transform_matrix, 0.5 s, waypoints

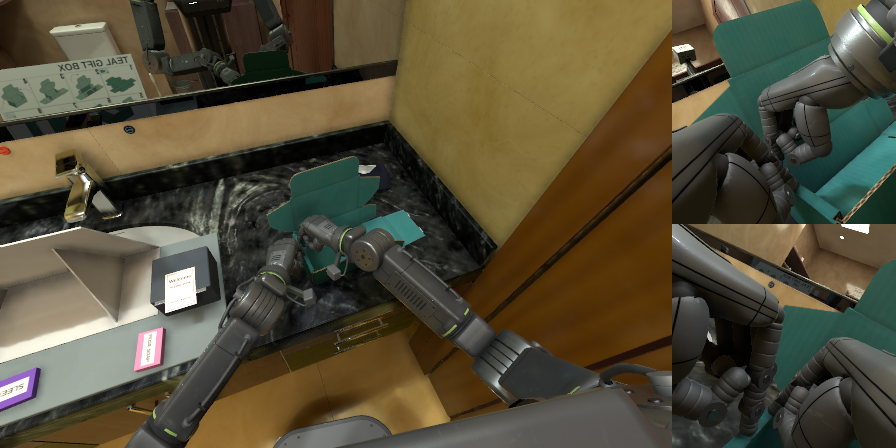R 532 -2 79, 28 49 -83, 73 45 51, 0, tips 18 37 67, 15 42 105, 5 36 63, -9 34 56, -18 32 50. L 492 0 78, 42 -37 -83, -88 5 -47, 0, tips 18 -37 68, 14 -43 105, 5 -37 63, -8 -34 56, -19 -33 50. Base. Head -10 51. Camera 120 -14 639, 62 -11 -78, -17 -98 0
right matrix: -0.618 0.734 0.280 0.532 0.751 0.446 0.488 -0.002 0.234 0.512 -0.827 0.079; gripper: 0.000; thumb: 0.018 0.037 0.067; index: 0.015 0.042 0.105; middle: 0.005 0.036 0.063; ring: -0.009 0.034 0.056; little: -0.018 0.032 0.050
left matrix: -0.217 -0.882 0.419 0.492 -0.927 0.051 -0.372 0.000 0.306 -0.469 -0.828 0.078; gripper: 0.000; thumb: 0.018 -0.037 0.068; index: 0.014 -0.043 0.105; middle: 0.005 -0.037 0.063; ring: -0.008 -0.034 0.056; little: -0.019 -0.033 0.050
base: 0.000 0.000 0.000
head: -0.175 0.891

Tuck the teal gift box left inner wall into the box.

right matrix: -0.599 0.777 0.190 0.535 0.750 0.462 0.474 -0.017 0.280 0.427 -0.860 0.076; thumb: 0.017 0.037 0.067; index: 0.015 0.038 0.104
left matrix: -0.216 -0.894 0.392 0.494 -0.927 0.061 -0.371 0.003 0.308 -0.443 -0.842 0.084; index: 0.021 -0.016 0.090; middle: 0.005 -0.036 0.063; little: -0.019 -0.033 0.051
